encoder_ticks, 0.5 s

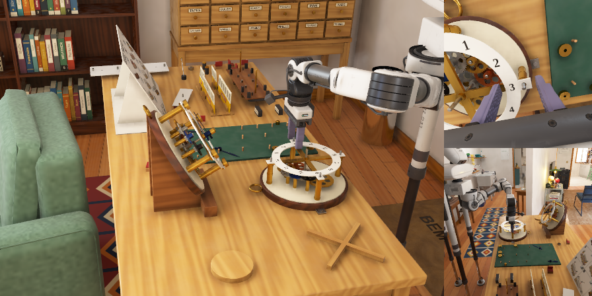R joints -52 107 91 133 78 78 -84, 576 -91 103, 0 0 -100, 8 -100 0, 55. Torso joints 609. Base. Camera 1021 1296 848, -14 -87 -48, -99 15 2
1454,3270,3082,3564,2932,2930,1092,55,609,0,0,2048

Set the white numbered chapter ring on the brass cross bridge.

1485,3288,3040,3537,2888,2952,1111,36,609,0,0,2048
